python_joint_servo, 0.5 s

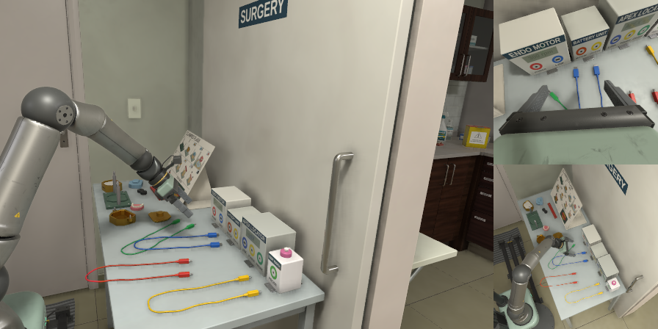R joints -22 22 20 105 -64 47 -81, 568 255 116, 65 -20 -73, -29 -96 0, 110. Torso joints 387. Camera 232 -765 549, 46 85 -25, 88 -46 5
arm.servo_j([-0.388, 0.383, 0.341, 1.826, -1.114, 0.823, -1.412])
arm.gripper.move(0.110)
torso.move(0.387)

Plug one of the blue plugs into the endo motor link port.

arm.servo_j([-0.379, 0.492, 0.289, 1.781, -1.206, 0.764, -1.355])
arm.gripper.move(0.028)
